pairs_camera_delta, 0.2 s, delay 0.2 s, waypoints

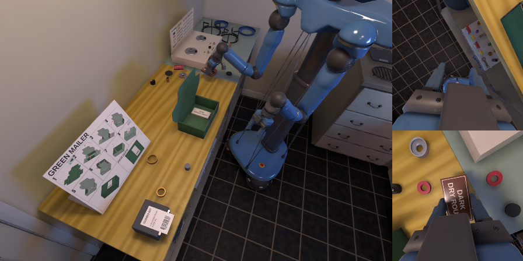R 100 -443 1513, -30 40 87, 66 -57 49, 58. L 311 6 1124, -39 70 60, -45 -71 54, 60. Base. Camera 1003, 3 -62 -79

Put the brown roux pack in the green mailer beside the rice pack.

R: position x=+3 y=+9 z=-17 grip=-4 | L: position x=+0 y=+0 z=+0 rotation rx=-0.1 ry=+0.2 rz=-0.5 | base forward=+0 left=+0 turn_left=+0.0
